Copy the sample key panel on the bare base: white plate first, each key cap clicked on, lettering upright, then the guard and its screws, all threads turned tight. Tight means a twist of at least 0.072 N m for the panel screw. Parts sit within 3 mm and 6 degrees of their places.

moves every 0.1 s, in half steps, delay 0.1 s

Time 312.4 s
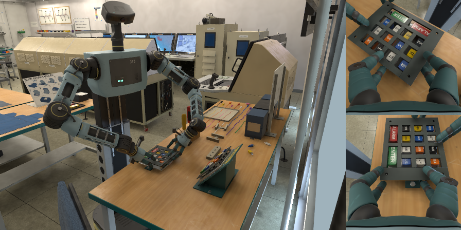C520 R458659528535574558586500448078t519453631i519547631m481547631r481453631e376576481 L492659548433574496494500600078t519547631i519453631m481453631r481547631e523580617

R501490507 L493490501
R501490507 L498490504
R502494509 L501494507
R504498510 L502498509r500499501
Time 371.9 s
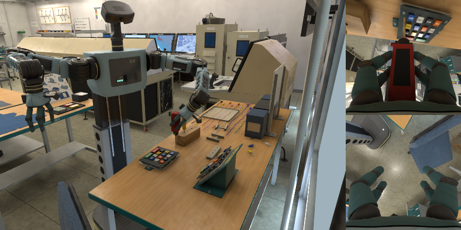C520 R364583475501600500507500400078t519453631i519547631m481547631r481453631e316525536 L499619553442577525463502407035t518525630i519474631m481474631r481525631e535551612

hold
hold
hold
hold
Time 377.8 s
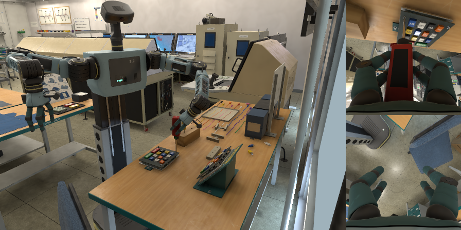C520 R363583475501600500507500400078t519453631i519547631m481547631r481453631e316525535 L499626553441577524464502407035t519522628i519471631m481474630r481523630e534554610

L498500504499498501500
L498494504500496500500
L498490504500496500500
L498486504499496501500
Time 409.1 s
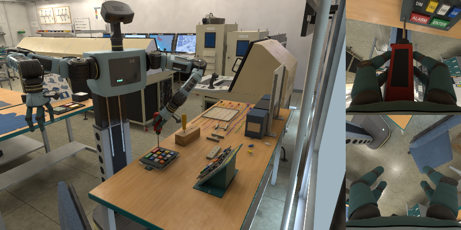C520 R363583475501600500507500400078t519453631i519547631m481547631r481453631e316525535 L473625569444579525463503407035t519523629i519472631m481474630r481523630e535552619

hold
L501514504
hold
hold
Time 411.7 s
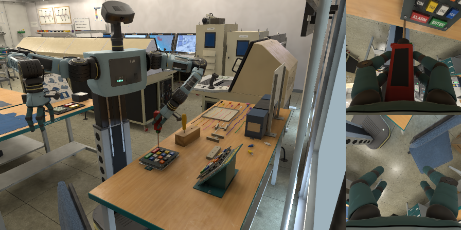C520 R364583475501600500507500400078t519453631i519547631m481547631r481453631e316525535 L473623570442579522468503405035t519523629i519472631m481475630r481523630e536551622

hold
L501480507
L506460516499494501500
L522444542499482501500
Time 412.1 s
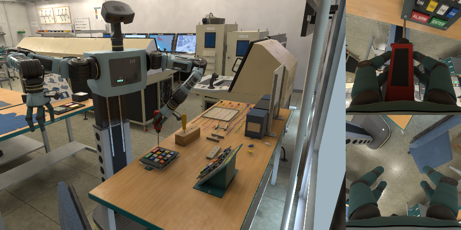C520 R364583475501600500507500400078t519453631i519547631m481547631r481453631e316525535 L473621570442579522468503405035t519523629i519472631m481475630r481523630e536551622

L537434572500468500500
L553424593500456500500
L565416600500450500500
L573414599501446501500
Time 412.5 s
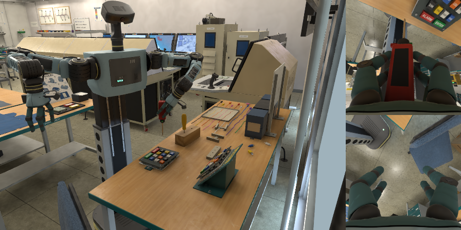C520 R364583475501600500507500400078t519453631i519547631m481547631r481453631e316525535 L481609582439579508489502401035t519523629i519472631m481475630r481523630e532545645

L578420599501446501500e361490664
L582436601503442503500e346502640
L586458605503438503500e344508606
L595494600503438503500e371504570
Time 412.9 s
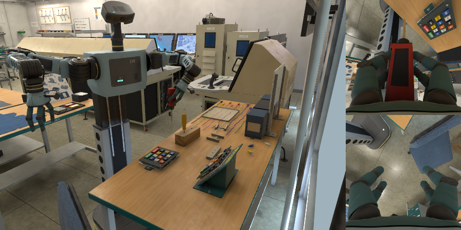C520 R364583475501600500507500400078t519453631i519547631m481547631r481453631e316525535 L495595600440579485526501403035t519523629i519472631m481475630r481523630e508542677

L606530588501440501500e409504540
L612558562503446500500
L612570538503452500500
L591564519503464500500
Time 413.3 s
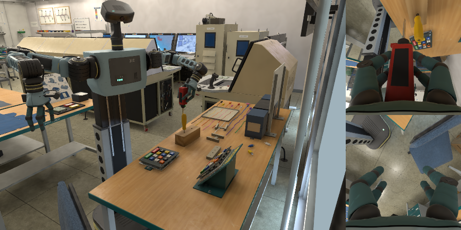C520 R363583476501600500507500400078t519453631i519547631m481547631r481453631e316524535 L514601614448578464559502419035t519523629i519472631m481475630r481523630e490543686

L568548508501474499500
L537526504503486497500
hold
hold
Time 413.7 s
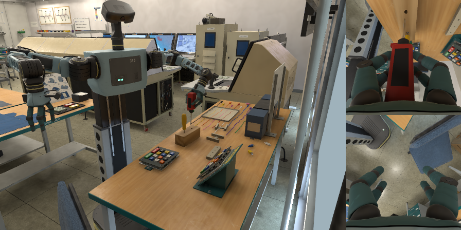C520 R364583475501600500507500400078t519453631i519547631m481547631r481453631e316524535 L525609615454578458570503429035t519523629i519472631m481475630r481523630e494543685

hold
hold
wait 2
L500498497
L500498494
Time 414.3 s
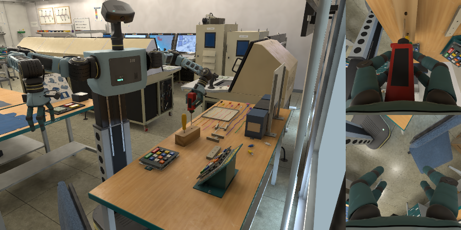C520 R364583475501600500507500400078t519453631i519547631m481547631r481453631e316524535 L525609615454578458570503429035t519523629i519472631m481475630r481523630e494543685

hold
hold
hold
L500512503
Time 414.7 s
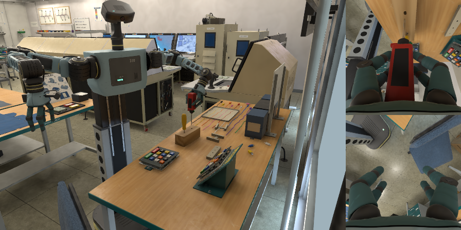C520 R364583475501600500507500400078t519453631i519547631m481547631r481453631e316524535 L526609614454578458570503429035t519523629i519472631m481475630r481523630e495543684

L501524504499498499500
L501528504e501508499
L503524503
L501522501
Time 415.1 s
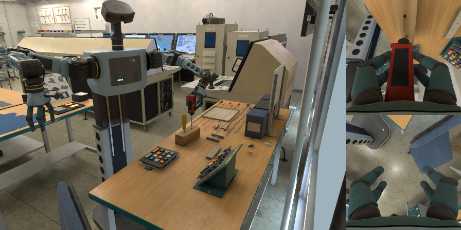C520 R364583475501600500507500400078t519453631i519547631m481547631r481453631e316524535 L526613615455578457571502429035t519523629i519472631m481475630r481523630e496543684

L500526500
L500536500
L500550500
L500558500
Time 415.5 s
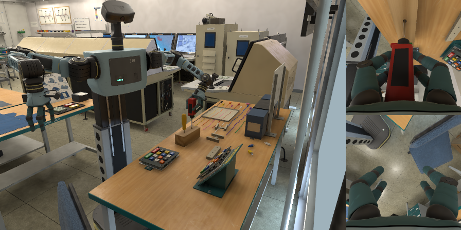C520 R364583475501600500507500400078t519453631i519547631m481547631r481453631e316524535 L526619615455578457571502429035t519523629i519472631m481475630r481523630e497544683

L500558500
L499546501e517510489
L499530501e509510495
L499514501e507502496
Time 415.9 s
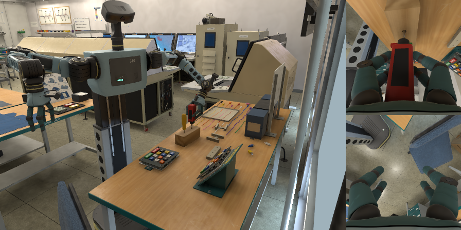C520 R364583475501600500507500400078t519453631i519547631m481547631r481453631e316525535 L526630615455578457571502429035t519523629i519472631m481475630r481524630e503545680

Le501500499
hold
hold
hold
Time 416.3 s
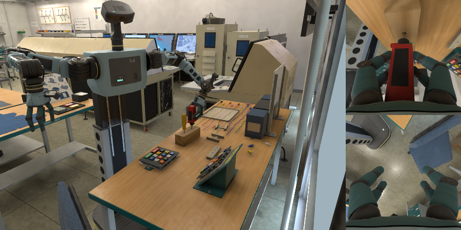C520 R364583475501600500507500400078t519453631i519547631m481547631r481453631e316525535 L526630615455578457571502429035t519523629i519472631m481475630r481524630e503545680

L500500500t500479492i500536484m500533485r500468485
Lt500492498i500513497m500512497r500488497
Lt500501500i500499500m500499500r500501500
Lt500503500i500497500m500497500r500503500
Lt500505500i500496500m500496500r500505500
Lt499509501i500494499m500493500r500509500
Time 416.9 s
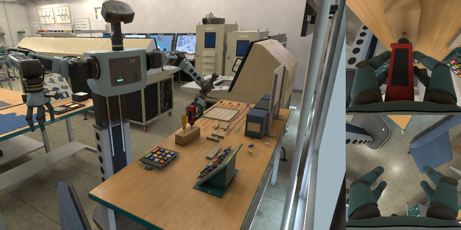C520 R364583475501600500507500400078t519453631i519547631m481547631r481453631e316525535 L526630615455578457571502429041t520526629i519469632m481471630r481527631e503545680

Li500496499r500510500
Li500498500r500506501
Lt500502501
Lm500499501
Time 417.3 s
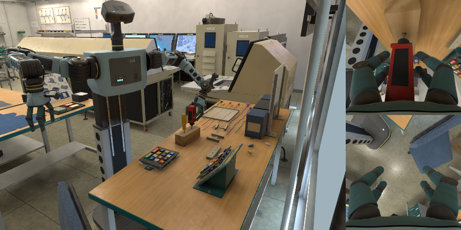C520 R364583475501600500507500400078t519453631i519547631m481547631r481453631e316525535 L526631615455578457571502429053t519535631i519465631m481465630r481536631e503545680

L500496500t500503501i500498500m500498501r500501500
L505488506
L512476513
L518466519m500499500r500501500
L523458522
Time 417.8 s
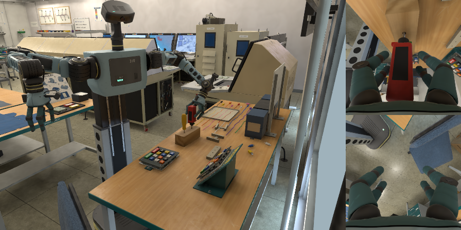C520 R364583475501600500507500400078t519453631i519547631m481547631r481453631e316525535 L528628616455579457571502429057t519537631i519463631m481464631r481536631e502545681

L531446528
L538432535t500506500i500494500m500494500r500506500
L544424541t500513500i500486500m500486500r500514500e486500508
L544422541e493502504
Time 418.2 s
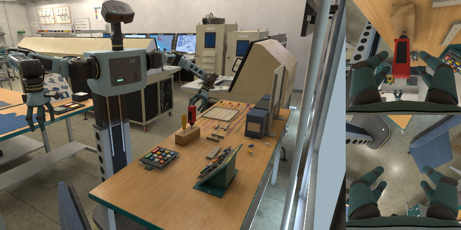C520 R364583475501600500507500400078t519453631i519547631m481547631r481453631e316525535 L534617622456579457571502429064t519541631i519460631m481460631r481540631e499544683

L538432535e500504500
L530446527
L518468516i500499500
hold
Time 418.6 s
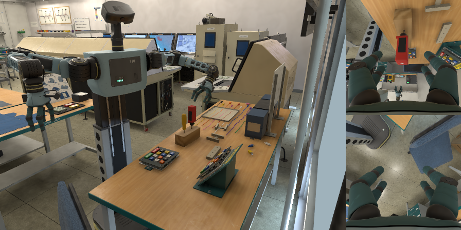C520 R364583475501600500507500400078t519453631i519547631m481547631r481453631e316525535 L540606628455579457571502429084t519550631i519450631m481450631r481550631e498544683

hold
hold
hold
hold
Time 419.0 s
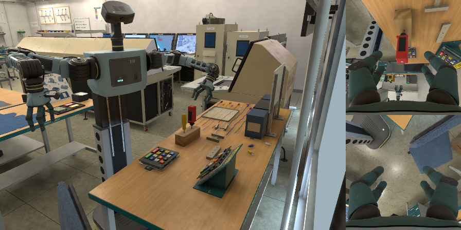C520 R364583475501600500507500400078t519453631i519547631m481547631r481453631e316525535 L541605629455579457571502429084t519550631i519450631m481450631r481550631e498544683

hold
hold
hold
hold
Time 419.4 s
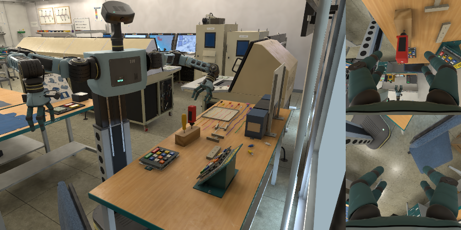C520 R364583475501600500507500400078t519453631i519547631m481547631r481453631e316525535 L541605629455578457571502429084t519550631i519450631m481450631r481550631e498544683

done
